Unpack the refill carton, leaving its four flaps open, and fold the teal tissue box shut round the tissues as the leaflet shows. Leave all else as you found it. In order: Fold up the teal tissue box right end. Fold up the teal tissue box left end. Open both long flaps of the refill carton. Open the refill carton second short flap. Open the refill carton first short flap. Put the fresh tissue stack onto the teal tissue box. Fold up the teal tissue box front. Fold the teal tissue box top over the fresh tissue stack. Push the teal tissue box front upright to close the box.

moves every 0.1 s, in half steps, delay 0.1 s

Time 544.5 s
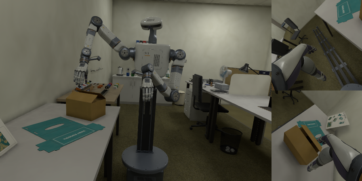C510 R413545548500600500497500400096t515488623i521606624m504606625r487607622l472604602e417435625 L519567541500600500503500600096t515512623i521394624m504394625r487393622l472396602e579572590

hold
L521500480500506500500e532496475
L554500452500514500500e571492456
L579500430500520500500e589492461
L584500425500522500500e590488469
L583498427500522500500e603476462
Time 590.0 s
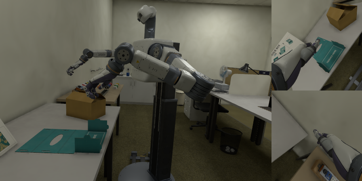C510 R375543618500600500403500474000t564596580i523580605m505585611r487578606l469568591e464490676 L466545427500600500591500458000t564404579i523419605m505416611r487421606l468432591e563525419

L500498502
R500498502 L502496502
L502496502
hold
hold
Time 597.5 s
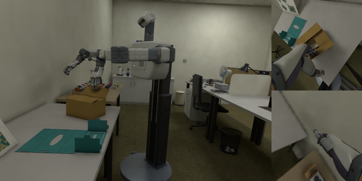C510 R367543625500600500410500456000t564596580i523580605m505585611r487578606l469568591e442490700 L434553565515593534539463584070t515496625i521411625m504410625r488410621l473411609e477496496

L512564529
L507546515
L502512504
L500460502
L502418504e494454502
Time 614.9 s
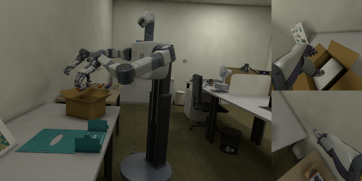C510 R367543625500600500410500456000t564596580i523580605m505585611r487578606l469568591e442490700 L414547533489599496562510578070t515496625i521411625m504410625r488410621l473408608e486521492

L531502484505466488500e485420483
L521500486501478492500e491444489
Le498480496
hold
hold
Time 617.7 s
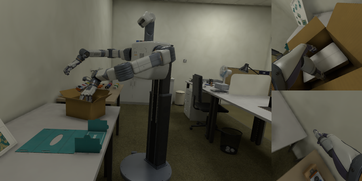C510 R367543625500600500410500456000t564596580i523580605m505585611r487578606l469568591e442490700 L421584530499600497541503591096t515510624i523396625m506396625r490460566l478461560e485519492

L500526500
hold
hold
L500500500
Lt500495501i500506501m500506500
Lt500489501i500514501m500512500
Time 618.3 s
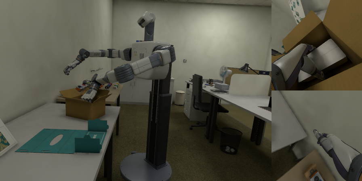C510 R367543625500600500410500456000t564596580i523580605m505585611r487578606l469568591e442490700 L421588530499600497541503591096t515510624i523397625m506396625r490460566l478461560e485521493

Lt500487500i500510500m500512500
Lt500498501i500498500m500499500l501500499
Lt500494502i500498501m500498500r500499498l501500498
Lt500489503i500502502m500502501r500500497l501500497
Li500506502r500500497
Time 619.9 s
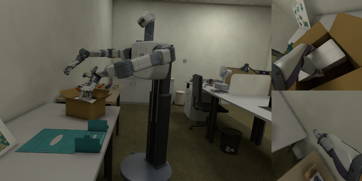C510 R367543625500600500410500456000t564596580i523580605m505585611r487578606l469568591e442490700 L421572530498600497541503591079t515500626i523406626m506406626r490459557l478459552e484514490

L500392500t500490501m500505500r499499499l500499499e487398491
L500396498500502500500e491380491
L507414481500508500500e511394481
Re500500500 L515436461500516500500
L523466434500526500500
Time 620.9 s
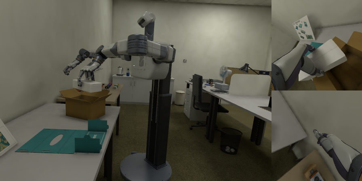C510 R367543625500600500410500456000t564596580i523580605m505585611r487578606l469568591e442490700 L429541507497600498567503574078t515499626i524406626m506406626r490458556l478458551e504484466

L535500407500538500500
L533500407500538500500
L533498407500538500500
L533498407500536500500
L533498407500536500500
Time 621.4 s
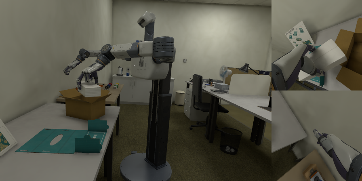C510 R367543625500600500410500456000t564596580i523580605m505585611r487578606l469568591e442490700 L438541482497600499589503546078t515499626i524406626m506406626r490458556l478458551e534487453

L533500405500538500500e584502491
L533500407500538500500e570500497
L531504409500538502500e556504500
L528516418498534502500
L524532426498528500500
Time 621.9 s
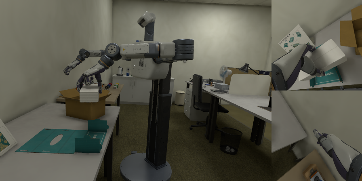C510 R367543625500600500410500456000t564596580i523580605m505585611r487578606l469568591e442490700 L447542458497600501599503514078t515499626i524406626m506406626r490458556l478458551e554488451

L522558442500518500500
L518580452t501491500i500506501r500499500
L515594461
L511592467e492526501
L507558481m500506499
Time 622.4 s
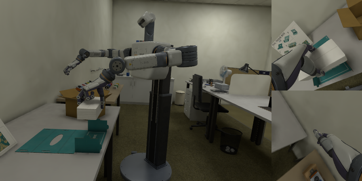C510 R367543625500600500410500456000t564596580i523580605m505585611r487578606l469568591e442490700 L452558443496600501600504500078t515499625i524406626m506406626r490457556l478458551e558496451

L504520494
L500500502498500500500t500489500i499506500m500505500
hold
hold
L500542500
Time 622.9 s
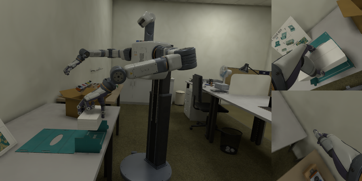C510 R367543625500600500410500456000t564596580i523580605m505585611r487578606l469568591e442490700 L453566440496600500600504500078t515500625i523407626m506407625r490457556l478458551e557497451

L500584500
L500600500
L498582498
L500560500
L502540502
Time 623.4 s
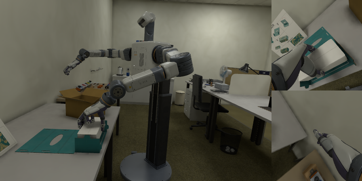C510 R367543625500600500410500456000t564596580i523580605m505585611r487578606l469568591e442490700 L453584440496600500600504500077t515499624i523407626m506407625r490457556l478458551e553505452

L500518502
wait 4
Lt500492501i500504501m500504500
Lt500497500i500501500m500501500
Lt500501500i500499500m500499500
Lt500503500i500497500m500497500
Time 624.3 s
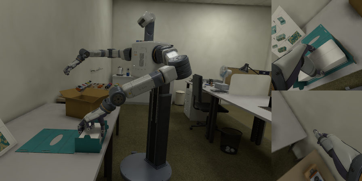C510 R367543625500600500410500456000t564596580i523580605m505585611r487578606l469568591e442490700 L453589440496600500600504500078t515500624i523407626m506407625r490457556l478458551e552508452

Lt500505500i500495500m500495500
Lt500512498i500491499m500488500r500502504l501502503
Lt500509499i500491499m500490500r500501504l500501503
Lr500500505l500501504
Lr500501505
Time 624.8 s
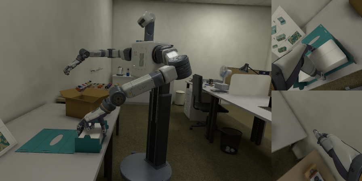C510 R367543625500600500410500456000t564596580i523580605m505585611r487578606l469568591e442490700 L453589440496600500600504500096t515512623i524396625m506395626r490459559l478459553e552508452

Lr500500504l501502504
Lr500500502
Li500498499r500500502l501501503
hold
Li501497499
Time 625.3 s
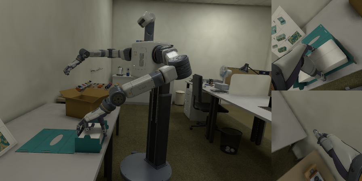C510 R367543625500600500410500456000t564596580i523580605m505585611r487578606l469568591e442490700 L453589440496600500600504500096t515513623i523396625m506394626r490459565l479461559e552508452

Lr500501501
hold
Li500499500
hold
hold
hold
Li500501500
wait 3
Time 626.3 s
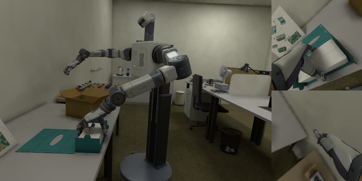C510 R367543625500600500410500456000t564596580i523580605m505585611r487578606l469568591e442490700 L453589440496600500600504500096t515513623i524395624m506394626r490460566l479461559e552508452

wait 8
L500494500
L500456498e508474495
L502416498e517456493
L502394500500500498500
L502400502
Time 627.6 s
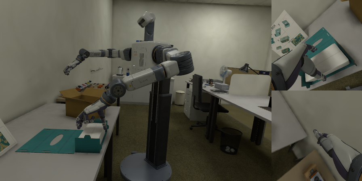C510 R367543625500600500410500456000t564596580i523580605m505585611r487578606l469568591e442490700 L453578440496600500600504500096t515513623i524395624m506394626r490460566l479461559e554503452

L500438500
L500478500
hold
hold
hold
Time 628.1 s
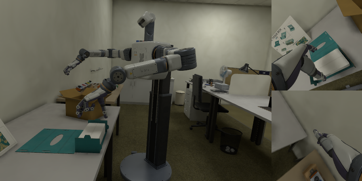C510 R367543625500600500410500456000t564596580i523580605m505585611r487578606l469568591e442490700 L453566440497600500600503500096t515513623i524395624m506394626r490460566l479461559e557498451

Lt504498501
Lt528482502i500489495m500493499r500500502l500500501
Lt554451492i502475486m499477494r499493531l500502511
Lt554424472i502469479m498463484r494454554l493482538
Lt521413456i502475479m498469484r494409535l483441539
Lt489432461m499482488r494409500l480419511
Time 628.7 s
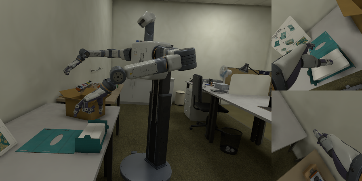C510 R367543625500600500410500456000t564596580i523580605m505585611r487578606l469568591e442490700 L453566440497600500600503500081t571466615i526371611m505369619r489451602l479461577e557498451

Lt479462477m500491492r496444478l488441490
Lt485485492i500498498m500494493l497472483
Lt491494498i500499499r499493492l500491492
Rt502498500i500501502
Rt511482511i499505510m500502503r500501501 Lr500498498
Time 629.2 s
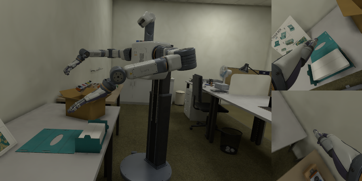C510 R367543625500600500410500456000t564596580i523580605m505585611r487578606l469568591e442490700 L453566440497600500600503500030t558397575i527357597m504348603r482357599l460378587e557498451

Rt508451530i498514518m500507507r500507507l500504506 Ll500500499
Rt483424541i498521516m500512511r501517513l502516513 Ll500500499
Rt445418531i499515508m500517510r501524513l502531510
Rt449444514r501519507l502531501
Rt468467499i500503499m500508502l502517498
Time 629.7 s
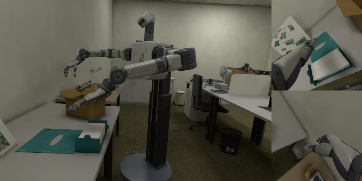C510 R367543625500600500410500456065t552521624i521603625m504599623r487597620l470588604e442490700 L453566440497600500600503500029t556396575i527357597m504347602r482355597l460377585e557498451

Rt489485497r500503500l502504499 Ll500500501
Rt493493498l501500501
hold
B501502506
Ll500500499 B503504518
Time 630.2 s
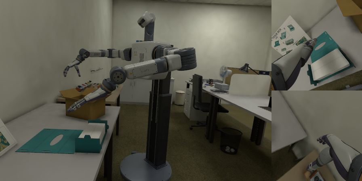C510 R367543625500600500410500456096t516488623i521606624m504606625r488607622l472604602e442490700 L453566440497600500600503500029t556396575i527357597m504347602r482355597l460377585e557498451

Ll500500499 B505507532
B507510545
B510512556
B512513565
L500502498l500500501 B513514570
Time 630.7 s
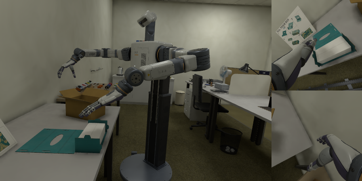C510 R364543597500600500417500444096t516488623i521606624m504606625r488607622l472603603e428490681 L474566425497600499599503514029t556396575i527357597m504347602r482355597l460377585e575498450

B514513572
B515512571
Ll501500500 B514511566
B513509558
Ll500500499 B511506548
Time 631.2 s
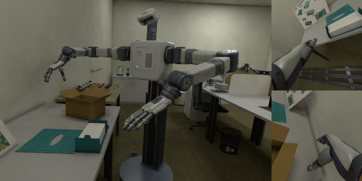C510 R367543541500600500435500424096t516488623i521606624m504606625r488607622l472603603e407490639 L519567404497600499592503539029t556396575i527357597m504347602r482355597l460377585e610498455

Ll499500500 B508504535
B505503522
hold
hold
Ll500500499
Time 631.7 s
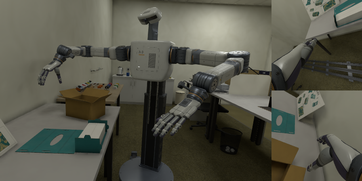C510 R372543516500600500445500417096t516488623i521606624m504606625r488607622l472603603e400490619 L540567399497600499587503550029t556396575i527357597m504347602r482355597l460377585e624498461

Ll500499499
Ll501500500
Ll500501501
Ll500501501
hold
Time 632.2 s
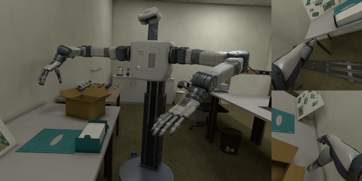C510 R372543517500600500444500417096t516488623i521606624m504606625r488607621l472603603e400490619 L539567399497600499587503550029t556396575i527357597m504347602r482355597l460377585e623498460

hold
hold
R495500456500512500500t499506501i500495501m500495500r500496500l500497502 L468514531497510510500
R489502413498524502500t499507502i500492502m500494501r500495500l500496502 L437528561495518518500
R485504391498528502500t500506501m500494500r500495500 L422536574494522523500
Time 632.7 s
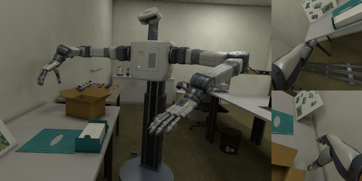C510 R371543512500600499440499420096t515491624i521603624m504604625r488604622l472601604e399491616 L535568404493600497589508546029t556396575i527357597m504347602r482355597l460377585e623499461

R485504391498528502500t500505501i500496501m500499500r500496500 L419534572494522525500
R488502393498530502500t500511501i500494501m500499500 L422532574494524525500e484530495
R488500397498530502500t500503500i500498500m500498500 L424530574494522525500
R486500395498528502500t500497499i500502499 L422532576494522523500
R486502395498528504500e504514375 L424536574496522522500
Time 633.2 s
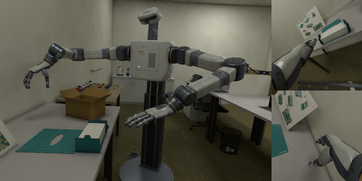C510 R368543483498600498421498439081t515501625i521595626m504599625r488599622l472599605e391498586 L513577423471596495592529526029t556396575i527357597m504347602r482355597l460377585e620507460

R488502395500528504500e514508375 L421534572496524524500
R488502395498530502500t500498500e524506372 L423534572494522525500
R488504399498528502500e534504373 L425534570494522525500
R489510405498526504500e543504378 L421536562494522523500
R491536431498520504500e537508413 L413542543495514514500
